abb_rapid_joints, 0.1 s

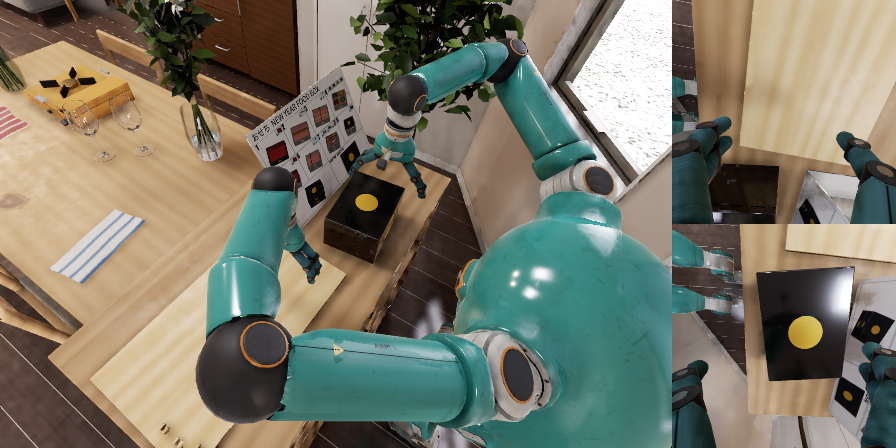R joints 136 59 -80 110 113 -91 67, 438 -73 199, 1 -1 -100, 97 24 0, 126, tips 0 -89 137, 12 87 138, -12 87 138. L joints 148 77 -115 109 -65 75 67, 487 222 142, 0 -1 -100, 97 24 -1, 116, tips 0 68 146, 12 -65 147, -12 -66 146. Torso joints 366. Base. Camera 184 463 777, 36 -49 -79, -77 -64 4
T_ROB_R: MoveAbsJ [135.7,58.7,-80.5,109.5,113.3,-90.8,66.6], vmax, fine, tool0;
T_ROB_R: g_MoveTo 126.1;
T_ROB_R: Set_thumb [0.0,-88.6,136.8];
T_ROB_R: Set_index [11.5,87.2,138.3];
T_ROB_R: Set_middle [-11.5,87.2,138.4];
T_ROB_L: MoveAbsJ [147.7,76.7,-114.7,109.4,-65.3,74.7,66.7], vmax, fine, tool0;
T_ROB_L: g_MoveTo 115.9;
T_ROB_L: Set_thumb [0.0,67.5,145.5];
T_ROB_L: Set_index [11.5,-65.3,147.2];
T_ROB_L: Set_middle [-11.5,-65.8,146.5];
Set_torso [366.0];
Set_base [0.0,0.0,0.0];

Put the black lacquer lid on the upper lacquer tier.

Stop;
